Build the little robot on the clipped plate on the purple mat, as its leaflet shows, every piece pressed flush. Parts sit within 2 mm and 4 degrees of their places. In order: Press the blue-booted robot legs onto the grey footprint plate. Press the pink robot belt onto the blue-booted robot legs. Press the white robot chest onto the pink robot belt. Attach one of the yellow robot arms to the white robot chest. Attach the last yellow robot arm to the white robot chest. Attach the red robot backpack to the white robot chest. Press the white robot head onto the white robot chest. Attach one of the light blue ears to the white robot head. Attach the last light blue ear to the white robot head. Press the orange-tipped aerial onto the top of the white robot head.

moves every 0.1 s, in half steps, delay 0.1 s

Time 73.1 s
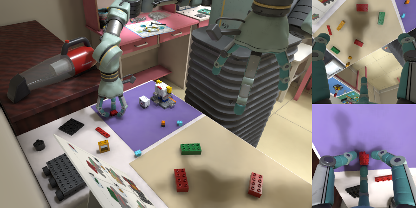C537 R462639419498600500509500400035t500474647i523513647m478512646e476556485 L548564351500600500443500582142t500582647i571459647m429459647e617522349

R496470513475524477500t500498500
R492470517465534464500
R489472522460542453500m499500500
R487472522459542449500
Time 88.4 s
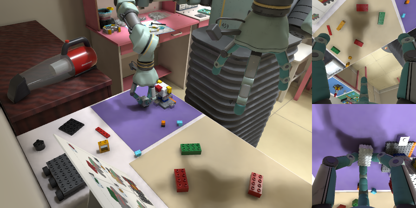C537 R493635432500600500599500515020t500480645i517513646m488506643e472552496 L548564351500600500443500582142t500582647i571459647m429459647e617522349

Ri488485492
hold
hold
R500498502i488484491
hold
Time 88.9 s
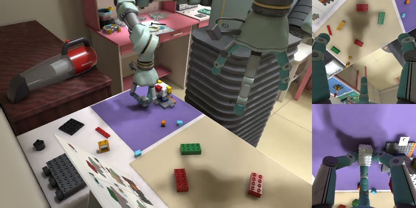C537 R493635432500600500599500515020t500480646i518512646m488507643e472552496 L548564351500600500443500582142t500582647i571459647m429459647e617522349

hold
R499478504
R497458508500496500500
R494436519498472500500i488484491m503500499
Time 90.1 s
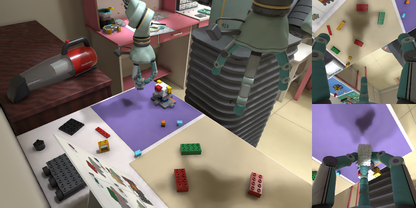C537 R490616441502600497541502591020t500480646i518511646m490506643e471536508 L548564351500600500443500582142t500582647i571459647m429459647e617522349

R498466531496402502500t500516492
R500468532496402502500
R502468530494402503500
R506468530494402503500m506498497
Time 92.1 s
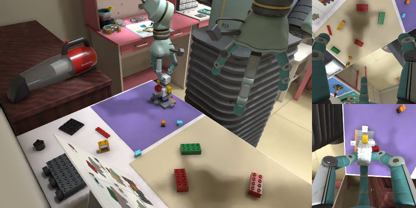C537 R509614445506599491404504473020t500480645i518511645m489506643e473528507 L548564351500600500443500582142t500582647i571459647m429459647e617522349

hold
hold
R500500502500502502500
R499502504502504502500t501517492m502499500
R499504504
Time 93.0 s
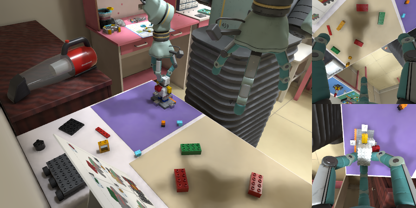C537 R508615445505600492403503475020t500480645i518511645m489506644e473528506 L548564351500600500443500582142t500582647i571459647m429459647e617522349

hold
hold
Rt501517491i482480486
hold
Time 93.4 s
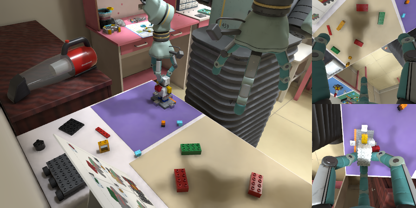C537 R508616445505600492403503475020t500480645i518511645m489506644e473528506 L548564351500600500443500582142t500582647i571459647m429459647e617522349

hold
R500500502500500502500
R500496502
R500492502t501517492m501500499
R502492504t501517492
R502492504t501517492
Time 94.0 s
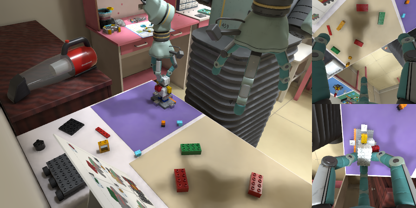C537 R508615445504600492403502475020t500480645i518511645m488506644e473528505 L548564351500600500443500582142t500582647i571459647m429459647e617522349

Rt501517492
Rt501517492
Rt501518492
Rt501518491
Rt501518491
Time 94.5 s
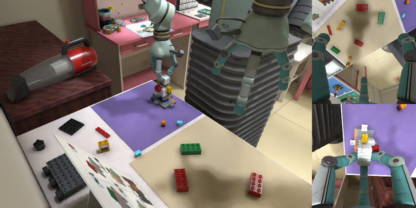C537 R508615445504600492403502475020t500480645i518511645m488507644e474527506 L548564351500600500443500582142t500582647i571459647m429459647e617522349

R500500502500498498500t501518491
R501502504t501518491
R501504504t501518491
R501506504t501518491
R500508502t501518491
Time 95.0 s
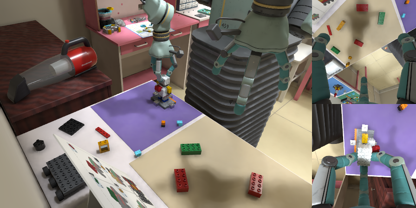C537 R508616445505600492403503474020t500480645i518511645m488507644e473528506 L548564351500600500443500582142t500582647i571459647m429459647e617522349

R500510502t501518491
Rt501517491
Rt501517491
Rt501517492
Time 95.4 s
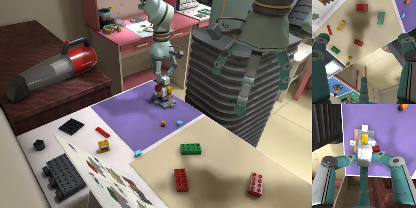C537 R508616445505600492403503474020t500480645i517511645m488507644e473529506 L548564351500600500443500582142t500582647i571459647m429459647e617522349

Rt501517492
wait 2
R500502502
R500496502
R500494502
R500492502
hold
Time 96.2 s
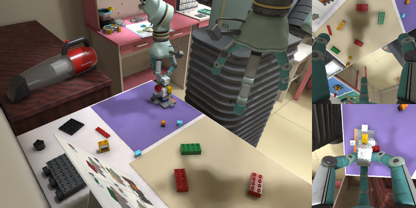C537 R508616445506600492403503474020t500480645i517511645m488507644e473529506 L548564351500600500443500582142t500582647i571459647m429459647e617522349

R502494504
hold
hold
hold
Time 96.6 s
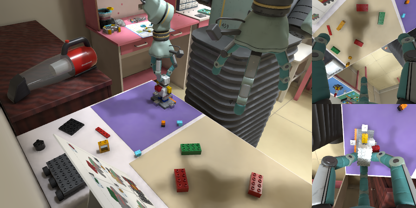C537 R508615445505600492403503474020t500480645i517511645m488507644e473528506 L548564351500600500443500582142t500582647i571459647m429459647e617522349

R500500502500498500500
R502502504
R502504504
R502504504498498500500
R500506502
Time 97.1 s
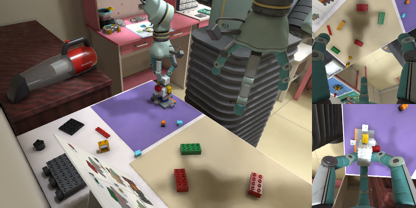C537 R509616446505600492404503473020t500480645i517511645m488507644e473528506 L548564351500600500443500582142t500582647i571459647m429459647e617522349

R500510502
hold
R501508504
hold
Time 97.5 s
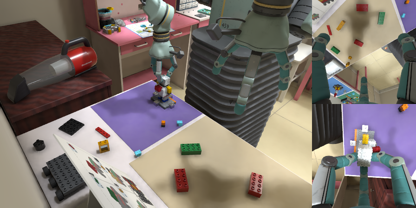C537 R509616445505599491404503473020t500480645i517511645m488507644e473529506 L548564351500600500443500582142t500582647i571459647m429459647e617522349

hold
R501502504
R501496504
R501494504
R500492502
hold
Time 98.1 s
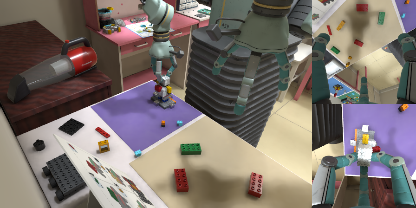C537 R509616446506599492404503473020t500480645i517511645m488507644e473529506 L548564351500600500443500582142t500582647i571459647m429459647e617522349

R502494502500500500500
Rt501518492i484479487
Rt501518492
Rt501518491
Rt501513494i485488491m501499500
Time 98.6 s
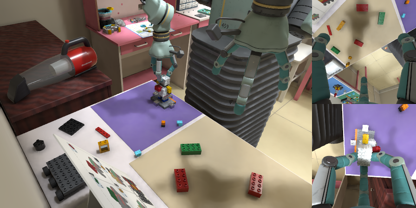C537 R509616446506600492404503473020t500480645i517511645m488507644e473528506 L548564351500600500443500582142t500582647i571459647m429459647e617522349

Rt500505498i495494497
R500498502t500499500i501500500m499500500
R500496502t500498500i503500500m499501500
R501492504t500497500i503500500m497502500
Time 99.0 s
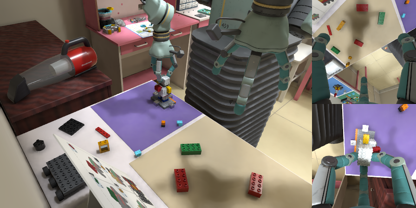C537 R509615445506600492404503473023t500478646i518513646m487507644e473528506 L548564351500600500443500582142t500582647i571459647m429459647e617522349

R501480504
R502470504i502500500
R502466502
R502470502
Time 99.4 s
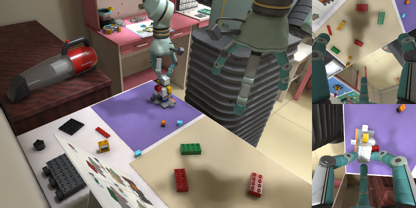C537 R509612446506600492404503473029t500476646i521513646m484508644e474526507 L548564351500600500443500582142t500582647i571459647m429459647e617522349

R504480498504500503500t500499500m495503501
R509490493509500507500t500502501i499498501m500501502
R512498486513500508500t500510501i492494501
R514500486513500508500
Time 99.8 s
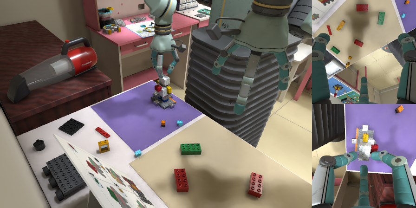C537 R509609445503600495404502473030t500477646i521513646m482510646e475524505 L548564351500600500443500582142t500582647i571459647m429459647e617522349

Rt500505500i496497500m503498500
R506498499504500503500t500503500i496498500m504498500
Rm504498500
Rt500504498i495497498m503498498
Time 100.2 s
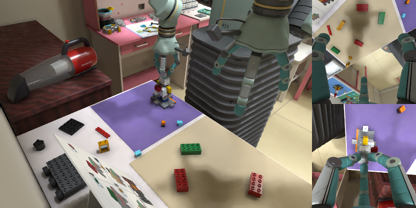C537 R511609443500600500404500473016t500485647i514508647m486508646e477522498 L548564351500600500443500582142t500582647i571459647m429459647e617522349

Rt500503500i497498500m502499500
Rt500503499i497498499m502498499
Rt500505498i493496497m507496497
R500500502t500501500i499499500m500499500
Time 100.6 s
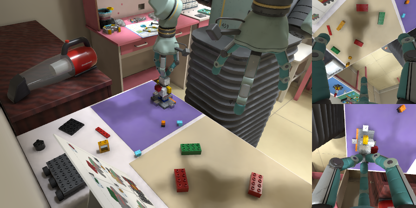C537 R511609443500600500404500473008t500489646i510506646m489506646e478522498 L548564351500600500443500582142t500582647i571459647m429459647e617522349

R500502502t500503499i496497498m503498499
R500506502t500497502i503502502m498501503
R500510502m499501502
R500514502
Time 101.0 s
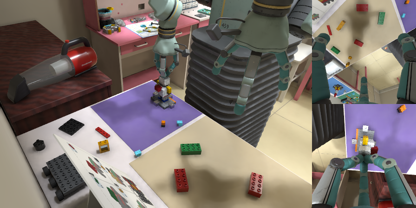C537 R511610443500600500404500473004t500490646i508505645m491505646e477522498 L548564351500600500443500582142t500582647i571459647m429459647e617522349

R501518504
R501524504i502501501m499501501
R501528504t500497501
R499530504t500496502m498502502
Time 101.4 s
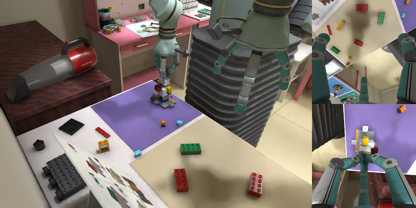C537 R511611443500600500404500473004t500490645i509506646m491505645e477523497 L549564351500600500443500582142t500582647i571459647m429459647e617522349

Ri503501502m497502502
Rt500495503
Ri504501503m496503503
Rt500494503i505501503
Rt500493503i505502503
R499526504t500493504i506502504m495504504
R501512504t500495503i504501502m497503502
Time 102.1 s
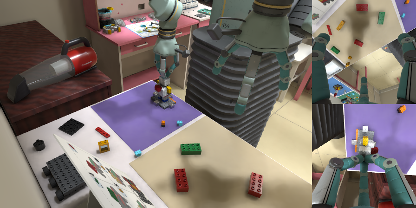C537 R511611443500600500404500473004t500490645i508505645m491504645e477523497 L549564351500600500443500582142t500582647i571459647m429459647e616522349

R501496504t500501500i497498499m503499499
R501486504t500506497i491495495m509496495
R502478502t500507497i490494495m510495495
R507468495t500501498i497498497m503498497
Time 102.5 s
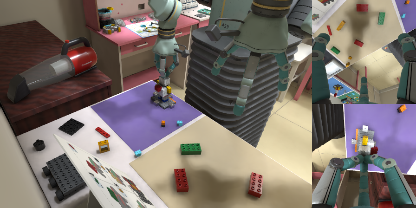C537 R510610443500600501404500473000t500492644i506503644m494503644e477523498 L548564351500600500443500582142t500582647i571459647m429459647e616522349

R516468484498504502500t500492501i506504501m494504501
R529484460497522510500t500487502i512507502m488507502
R543506438495542521500i512507503m488507503
R548526429489560528500m492505502
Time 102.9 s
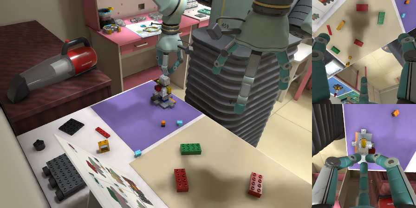C537 R515606437495600499402495483020t500481646i515509646m485509646e481519490 L548564352500600500443500582142t500582647i571459647m429459647e617522349

R546534432486570532500
R543538438480574533500t500499500
R539542443476574533500
R537546445472572532500
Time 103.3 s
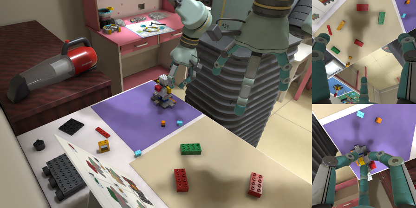C537 R522613425475597496406477527027t500478646i519510647m481511647e493521470 L548564351500600500443500582142t500582647i571459647m429459647e617522349

R535548445468570532500
R535550445464568531500
R533554443464564531500
R527556446471550522500
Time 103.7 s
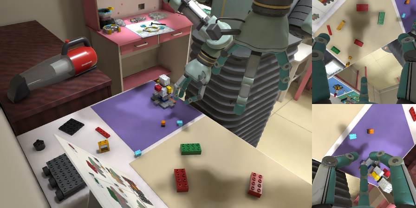C537 R527621416457590492427471562027t500478646i519510647m481511647e503527456 L548564351500600500443500582142t500582647i571459647m429459647e617522349

R520556451480530515500e548570448
R510544466489514505500e519562473
R502532484e504550487
R497516494e498530496
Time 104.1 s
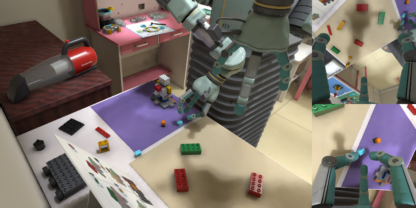C537 R530631408448585491443473578027t500478646i519510647m481511647e513540446 L548564351500600500443500582142t500582647i571459647m429459647e616522349

R498506500
hold
hold
hold
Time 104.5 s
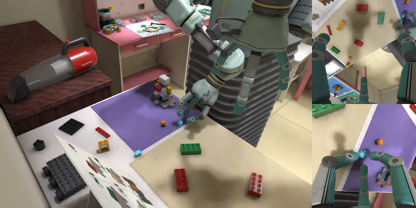C537 R530632407448585491443474578027t500478646i519510647m481511647e513541446 L548564351500600500443500582142t500582647i571459647m429459647e616522349

R496504502
R492512503500498502500
R486522504
R486524502
R486522500
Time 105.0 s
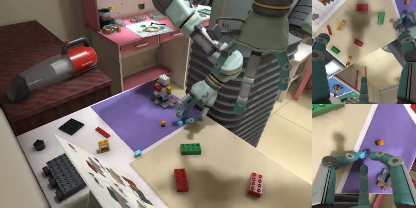C537 R528634407448585491443473577027t500478646i519510647m481511647e513543446 L548564351500600500443500582142t500582647i571459647m429459647e616522349

R488516500
R490512501
R494506503
hold
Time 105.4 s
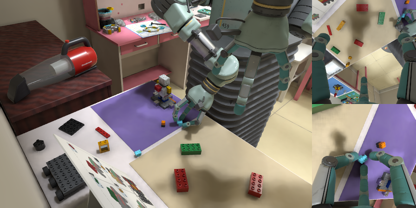C537 R526638407448585491443473577027t500478646i519510647m481511647e512545446 L548564351500600500443500582142t500582647i571459647m429459647e616522349

hold
hold
Rt500504500i495498500m504498500
hold
Rt500504500i495497500m505497500
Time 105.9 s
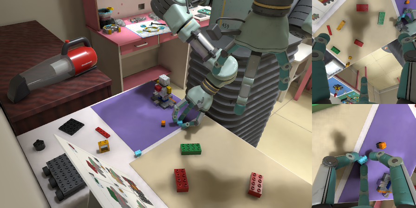C537 R526638407448585490443473577022t500481646i516509647m484510647e512546446 L548564351500600500443500582142t500582647i571459647m429459647e616522349

Rt500504500i496498500m504497500
Rt500501500i497498499m502499499
Rt500503499i495497498m504498498
Rt500503499m504497498
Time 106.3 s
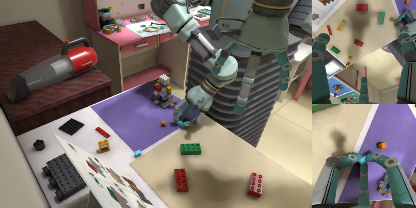C537 R526638407448585490443473577015t500483647i512507647m487508647e512546446 L548564351500600500443500582142t500582647i571459647m429459647e617522349

hold
Rt500503499
hold
Rm502497499
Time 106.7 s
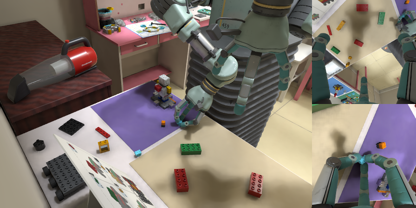C537 R526638407448585490443473577011t500484646i509505645m488508646e512546446 L548564351500600500443500582142t500582647i571459647m429459647e616522349

hold
R501488506
R500474512
R495450525500512498500
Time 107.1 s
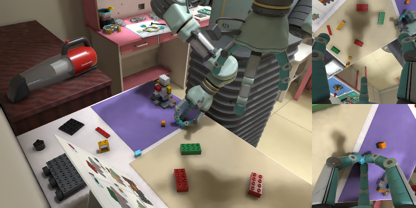C537 R526638407448585490443473577011t500484646i509505645m488508646e512546446 L548564351500600500443500582142t500582647i571459647m429459647e616522349

R489432540499534494500
R482422553501556492500
R481422557501568494500
R479428559502572498500
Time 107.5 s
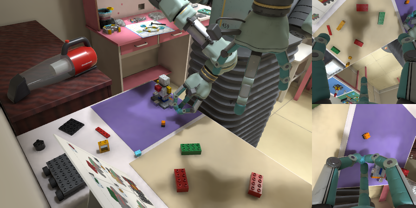C537 R524627414450586501459475588011t500484646i509505645m488508646e508539450 L548564351500600500443500582142t500582647i571459647m429459647e616522349

R480432561502574502500
R480434561505574505500
R478436563505574509500
R476442566505562511500
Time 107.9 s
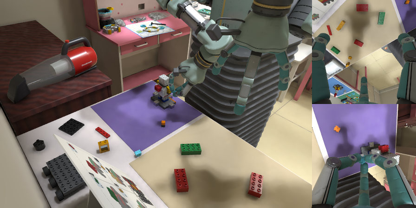C537 R520615425455586524501473596011t500484646i509505645m488508646e503532455 L548564351500600500443500582142t500582647i571459647m429459647e617522349

R476450568505544509500e472478534
R481464559503524506500
R487484544502512502500
R493498527
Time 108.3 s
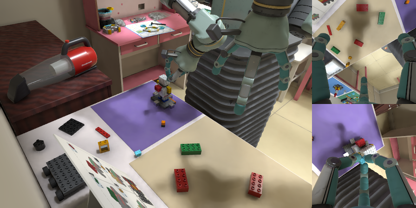C537 R516607436458583538528472592011t500484646i509505645m488508646e498527461 L548564351500600500443500582142t500582647i571459647m429459647e617522349

R498504512
hold
hold
Rm501496499
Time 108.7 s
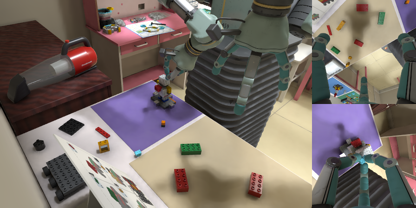C537 R515607438459583538528472592011t500484646i509505645m488508646e497528462 L548564351500600500443500582142t500582647i571459647m429459647e617522349

hold
R501498504500500502500
R501502504
R501504504501500504500
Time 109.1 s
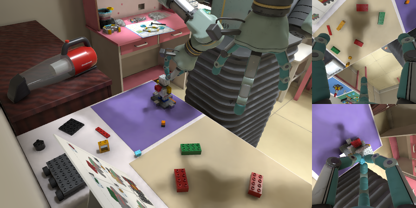C537 R515608438458582539528472592011t500484646i509505645m487507647e497528462 L548564351500600500443500582142t500582647i571459647m429459647e617522349

R501506504
R500506502
R500506502
R500504502
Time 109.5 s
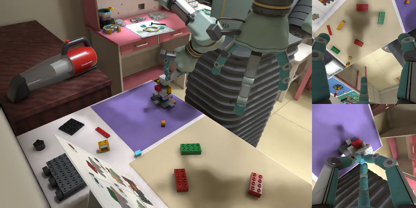C537 R515609438457582539529472591011t500484646i509505645m487507647e498529461 L548564351500600500443500582142t500582647i571459647m429459647e617522349

hold
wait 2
R501504504t500506497i496497497m506495496
R501508504t500509496i491495495m511492494
R501514504t500510495i490494494m512491493
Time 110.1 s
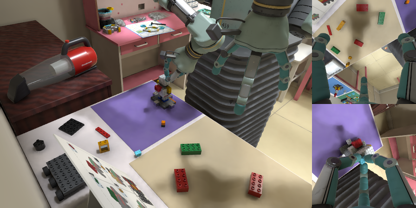C537 R515610438457582539529472591010t500485646i508505645m487507646e497529461 L548564351500600500443500582142t500582647i571459647m429459647e617522349

R501516504t500508497i493496496m509492495
R501518504t500507497i494497497m507493496
R499520506t500508496i492496495m507492495
R497520506t500509495i490495494m507491495
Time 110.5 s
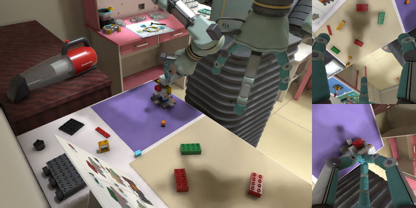C537 R515611438457582539529472591009t500485646i509505645m490508645e497531460 L548564351500600500443500582142t500582647i571459647m429459647e617522349

R495522507m510492494
Rt500509496
hold
R495520509t500505498i493496498m505494498
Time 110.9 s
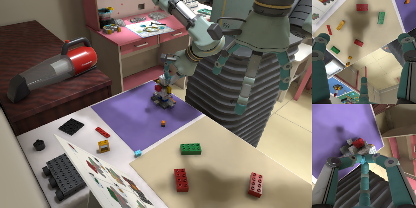C537 R515612438457581539530472591009t500486645i510506644m491508644e498531460 L549564351500600500443500582142t500582647i571459647m429459647e616522349

Rt500503499i495497499m503495499
hold
R495518509
R497508506
R499498504
R499494504
R499492504i496498499m502496499
